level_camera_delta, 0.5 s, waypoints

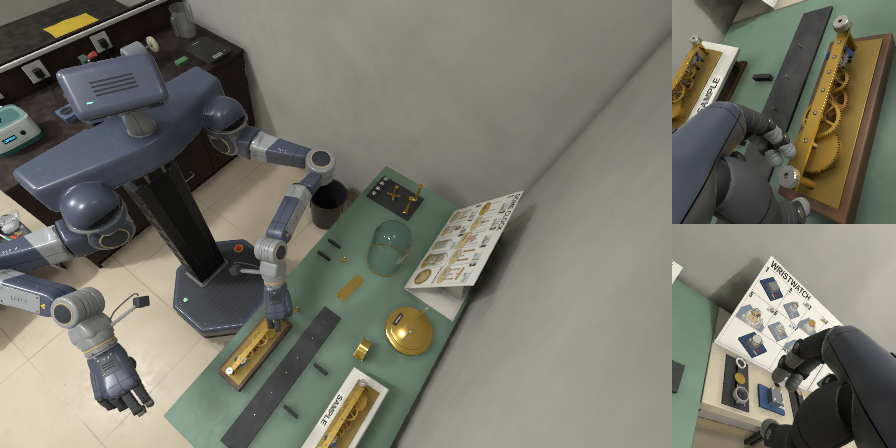R -369 850 71, 15 91 -37, 59 -39 -71, 34, tips 14 22 124, 24 71 125, 6 71 125, -10 40 66, -21 39 59. L -119 1020 305, 0 100 0, -16 0 99, 37, tips 15 -20 125, 24 -72 125, 6 -72 125, -10 -41 64, -22 -40 57. Base. Camera 1108, 6 85 53, 100 -7 0

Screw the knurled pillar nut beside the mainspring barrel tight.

R500500500500500500501t500500500i500500500m500500500r500500500l500501499 L500500500500473500488t500488498i499505499m500505499r500500502l501501502 B500500500
